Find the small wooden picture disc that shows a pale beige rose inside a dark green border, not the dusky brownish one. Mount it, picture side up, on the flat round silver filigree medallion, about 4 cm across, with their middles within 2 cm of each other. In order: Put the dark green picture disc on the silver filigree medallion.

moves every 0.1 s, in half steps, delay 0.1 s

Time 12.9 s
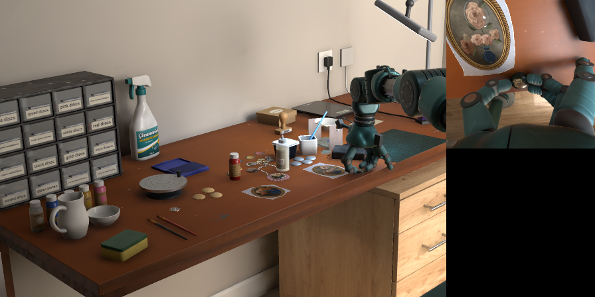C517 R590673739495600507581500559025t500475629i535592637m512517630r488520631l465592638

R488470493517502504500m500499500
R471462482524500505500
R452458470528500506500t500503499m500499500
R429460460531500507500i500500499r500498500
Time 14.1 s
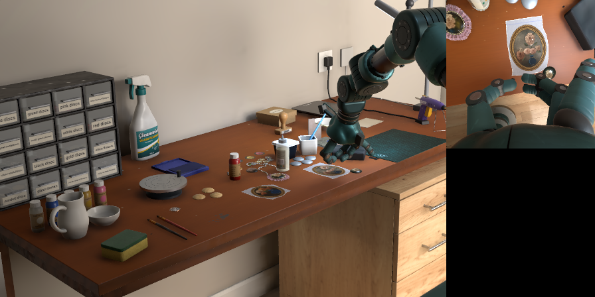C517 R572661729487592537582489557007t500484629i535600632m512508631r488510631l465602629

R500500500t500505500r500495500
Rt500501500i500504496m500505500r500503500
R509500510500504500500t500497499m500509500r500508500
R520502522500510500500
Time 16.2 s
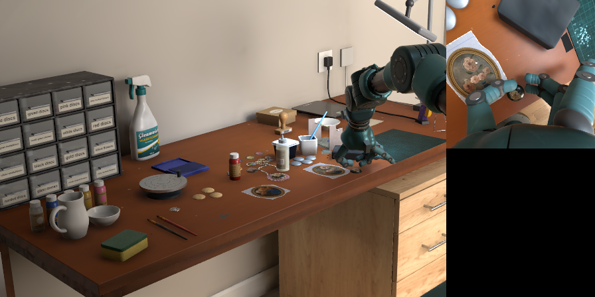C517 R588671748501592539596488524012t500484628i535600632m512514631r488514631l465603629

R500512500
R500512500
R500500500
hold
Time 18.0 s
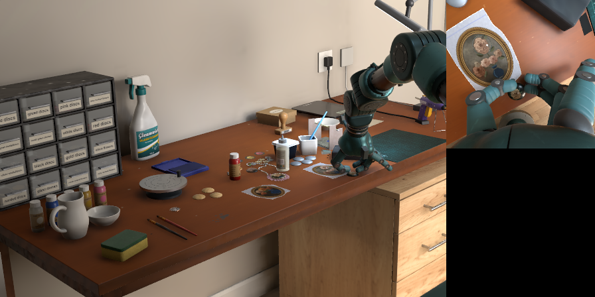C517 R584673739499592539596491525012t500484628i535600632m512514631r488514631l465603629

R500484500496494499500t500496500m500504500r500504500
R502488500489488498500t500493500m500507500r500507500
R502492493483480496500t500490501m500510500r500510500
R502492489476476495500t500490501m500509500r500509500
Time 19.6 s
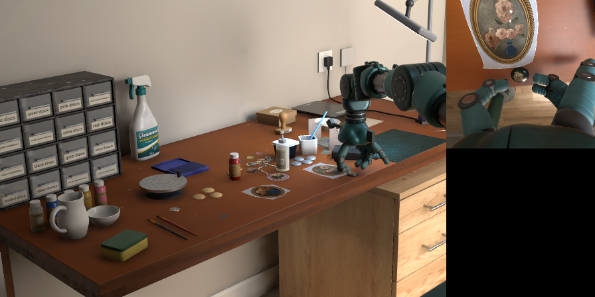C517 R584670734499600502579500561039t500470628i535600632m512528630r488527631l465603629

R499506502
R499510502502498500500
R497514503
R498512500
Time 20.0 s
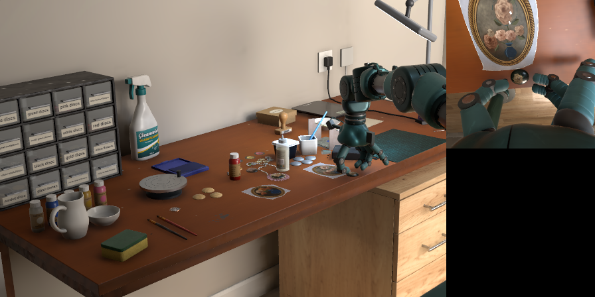C517 R584671734499600503579499562039t500470628i535600632m512528630r488527631l465603629

R500514500
R500512500
R500514500
R500512500
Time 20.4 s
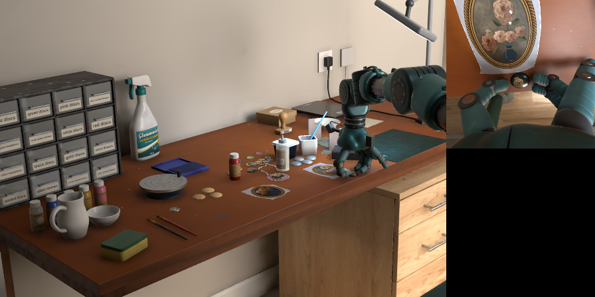C517 R584674734499600503579499562039t500470628i535600632m512528630r488527630l465603629

R500500500
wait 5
Rt500503500i500503497m500499500r500499500
Rt500506500m500495500r500495500
hold
Ri500503497m500495500r500495500
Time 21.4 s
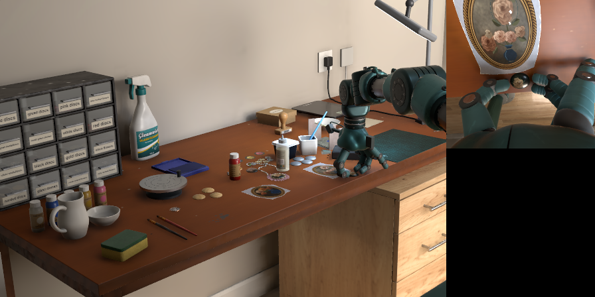C517 R584674734499600503579499562034t500473628i535599632m512525630r488525630l465603629

Rm500495500r500496500
Rt500502500m500495500r500496500
Rt500502500m500495500r500496500
Rt500499500m500500501r500500501
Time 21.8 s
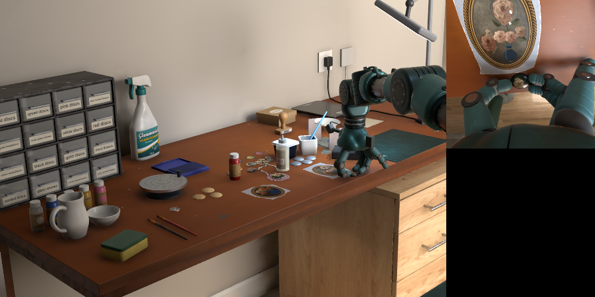C517 R584674734499600503579499562027t500475629i535599632m512520631r488521631l465603629

Rt500501499i500502498m500499499r500499499l500498502
Ri500499501m500498499r500498499l500495505
Rt500503499i500497502m500497499r500497499l500494505
Ri500496503l500494505
Rl500494505
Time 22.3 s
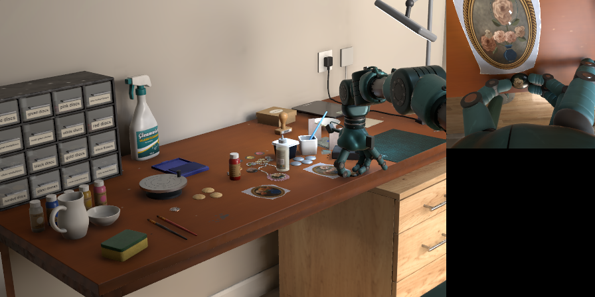C517 R584674734499600503579499562027t500475629i535597634m512520631r488520631l465598633

Ri500494505l500494505
Ri500493505
Ri500495504l500498501
R500498500
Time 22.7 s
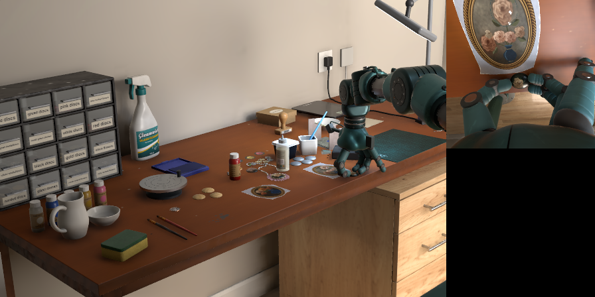C517 R584674734499600503579499562026t500475629i535595636m512520631r488520631l465592638

R500490500
R498482499503500503500i500498502
R495476497510502506500
R485468489518502508500
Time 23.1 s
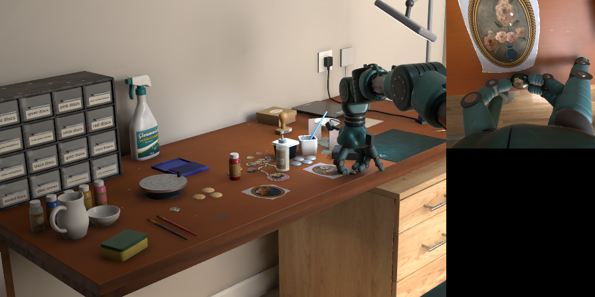C517 R584672734498600505579499562026t500475629i535592638m512520631r488520631l465588641

R466462479527502510500
R447456469533500510500
R426460458536500512500t500504498r500497499
R409464448534498514500
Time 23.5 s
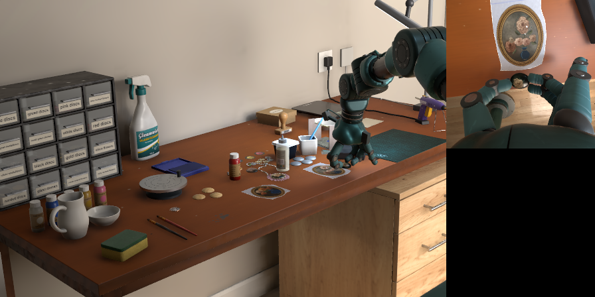C517 R576664730492597524580492560026t500475629i535591639m512519631r488520631l465588641

R401474446528498514500
R397478447519496512500
R397484449508496508500
R397486449502496508500
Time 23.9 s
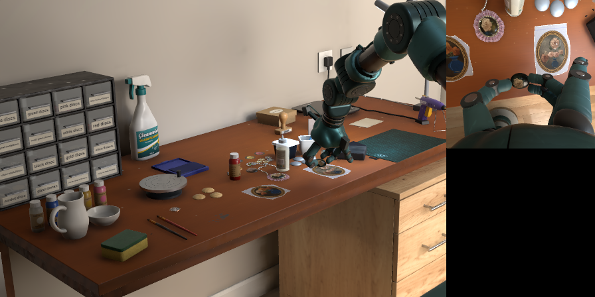C517 R556659720483590539579489560026t500475629i535591639m512519631r488520631l465588641

R395490447498494507500
R395494447497494505500
R395494449497494505500
R393496450497494505500
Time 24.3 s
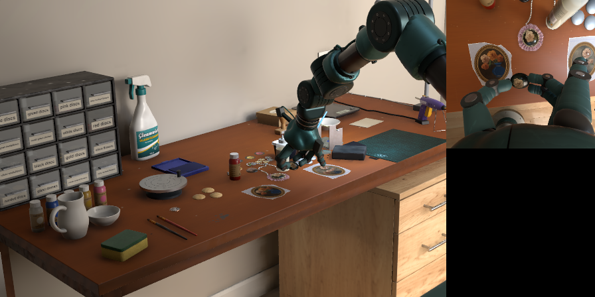C517 R536657710478590538578492563026t500475629i535591639m512519631r488520631l465588641

R395498449496494507500
R395500449
R395502447498496507500
R395502447498496507500
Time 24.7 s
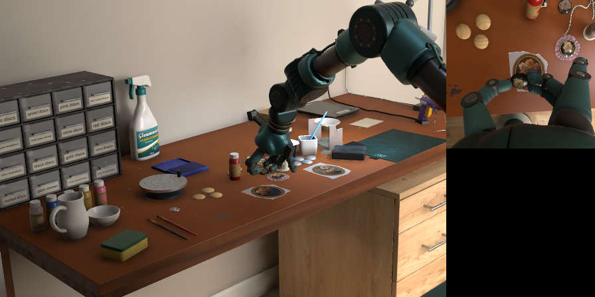C517 R515657699474590535576496565026t500475629i535591639m512519631r488520631l465588641

R397504449498496507500
R395506449497494505500
R397508449497496505500
R395508449495496505500
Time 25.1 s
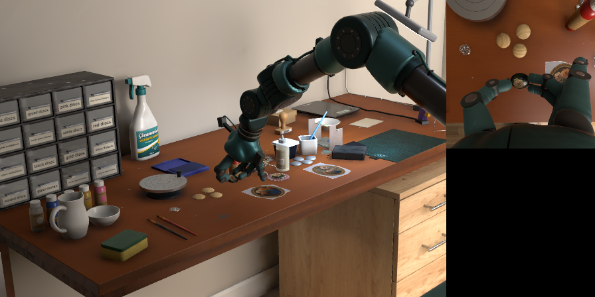C517 R494658689469589533574500568026t500475629i535591639m512519631r488520631l465588641

R395512447496496507500
R400514452498496507500
R409514454498498507500
R423514463
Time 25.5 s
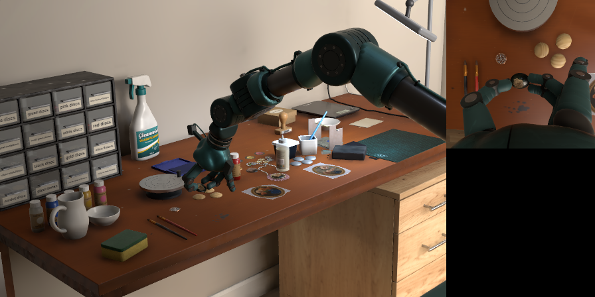C517 R474660679465589530572505569026t500475629i535591639m512519631r488520631l465588641

R446510474499498502500m500498500r500496498
R465508482499498502500
R486502495
Rt500503499
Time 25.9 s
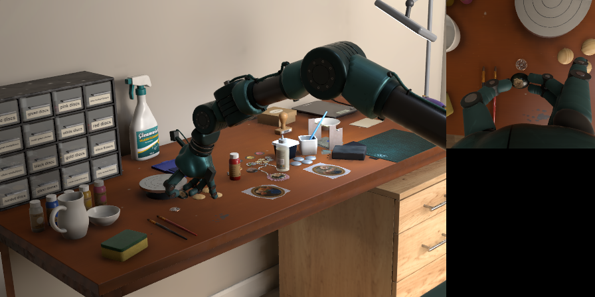C517 R464662674463589528572507570026t500475629i535591639m512519631r488520631l465588641

Ri500503498l500506496
Ri500504497l500507495
Rr500497499
R497502505503502497500l500505496
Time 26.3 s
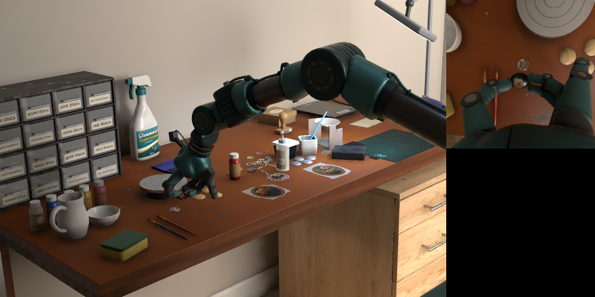C517 R464662674463589528571507570026t500475629i535592638m512519631r488520631l465591639

R492506508504504493500
R485514514507506488500
R482520521511508485500i500503497
R482528519514510482500
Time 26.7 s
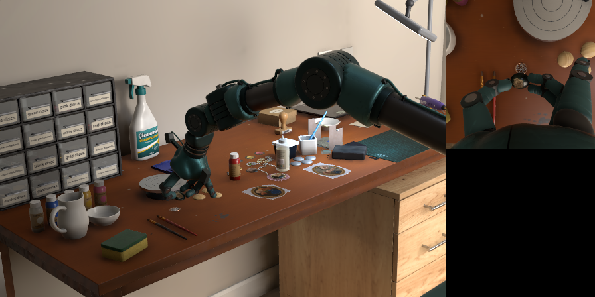C517 R462664676469589532574501568026t500475629i535593637m512519631r488520631l465592638

R483532514514510480500l500504497
R488532509512508483500i500504497
R493528506509506486500
R499518502506506492500i500505496l500504497
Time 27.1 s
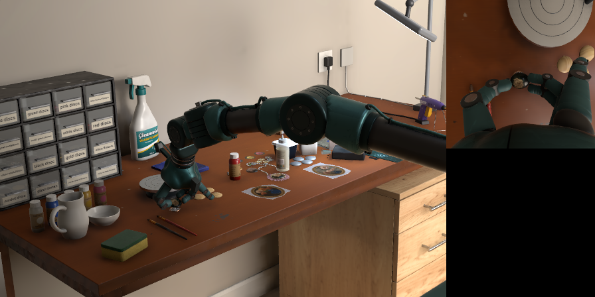C517 R459670679482589541577487563026t500475629i535592638m512519631r488520631l465593637

R500516498
hold
R500504500
Rm500499499
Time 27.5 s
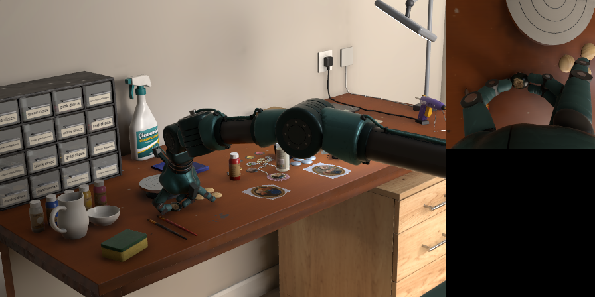C517 R459672679485589543578484561026t500475629i535593637m512519632r488520631l465596635

Ri500504497
hold
hold
Rt500501500i500501500m500499500r500499500
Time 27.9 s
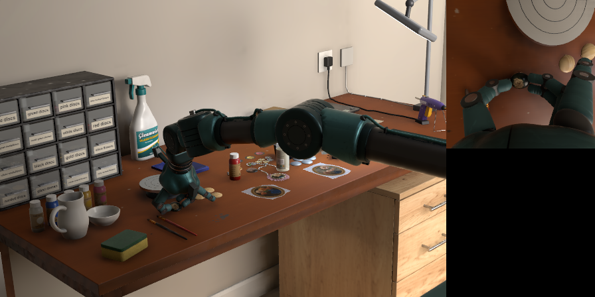C517 R459672679485589543578484561026t500475629i535596635m512519631r488520631l465597634

Rt500499500i500497502m500500501r500499500
Rm500501500r500501500
Ri500497502
Rt500498500i500499501m500503500r500503500
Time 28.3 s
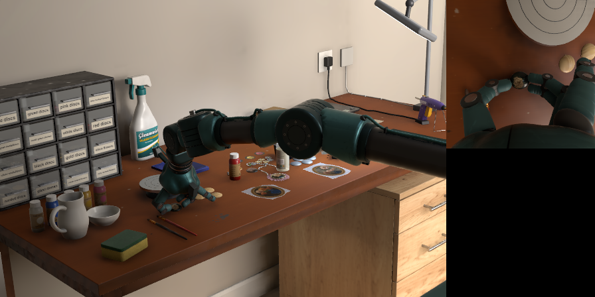C517 R459672679485589543578484561027t500475629i535594637m512520632r488520631l465597634

Rt500495500i500505496m500506500r500506500l500503497
Rt500497500i500508494l500504496
Ri500508494m500504499
Rl500503498
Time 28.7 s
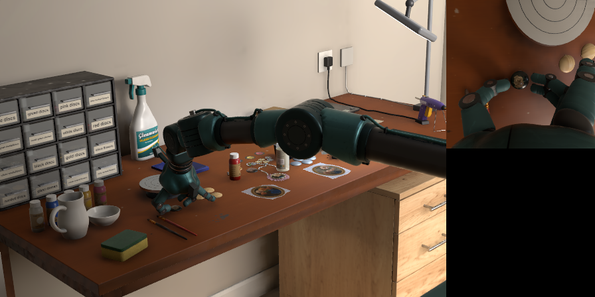C517 R459672679485589543578484561035t500472629i535598633m512525632r488525631l465597634

Ri500502498
Ri500502498l500504497
Ri500503497l500505496
R500496500t500498500m500502500r500502500
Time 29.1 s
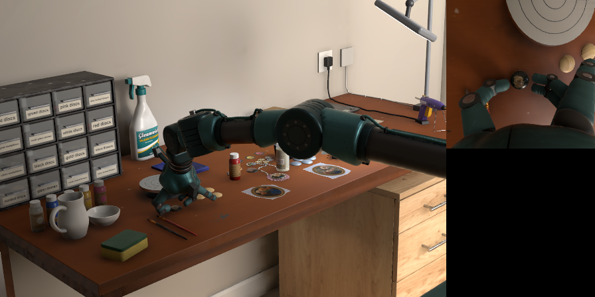C517 R459672679485589543578484561036t500472629i535600632m512526631r488526631l465600632

R500488500
R500478500500498500500t500497500i500504496m500503500r500503500
R500474500499498502500t500496500m500504500r500504500
R506460499495496505500
